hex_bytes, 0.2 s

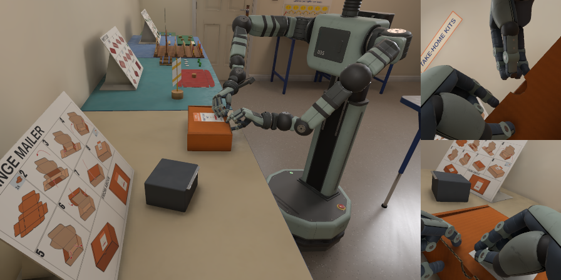R 74 429 951, 12 74 -66, -85 -26 -45, 0, tips 12 37 103, 19 44 105, 4 41 105, -11 50 103. L 96 454 910, -82 57 -6, 57 82 4, 13, tips 12 -21 105, 12 -57 105, 5 -37 62, -8 -34 55. Base. Camera 1318, 2 50 87, 100 -4 0

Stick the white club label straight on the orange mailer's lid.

85781A6A4800800800FFF7F97B580380383E8077F384C8028008138017BD7B1692800800800D058008108008007EF800800800800800800800800800800
